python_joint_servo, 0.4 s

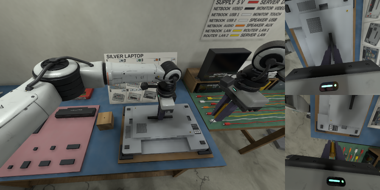R joints 80 68 -72 116 -89 100 135, 398 -315 963, 0 0 -100, 100 5 0, 17. L joints 90 -5 -98 70 -87 82 -11, 450 -91 884, 0 0 -100, 100 5 0, 11. Torso joints 363. Base. Head 0 45. Camera 151 0 1335, 71 0 -71, 0 -100 0
right.servo_j([1.396, 1.182, -1.249, 2.025, -1.559, 1.741, 2.349])
right.gripper.move(0.017)
left.servo_j([1.567, -0.095, -1.719, 1.228, -1.524, 1.431, -0.197])
left.gripper.move(0.011)
torso.move(0.363)
base.move(0.000, 0.000, 0.000)
head.move(-0.001, 0.785)

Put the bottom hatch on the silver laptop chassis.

right.gripper.move(0.000)
left.servo_j([1.564, -0.091, -1.721, 1.232, -1.526, 1.428, -0.197])
left.gripper.move(0.000)
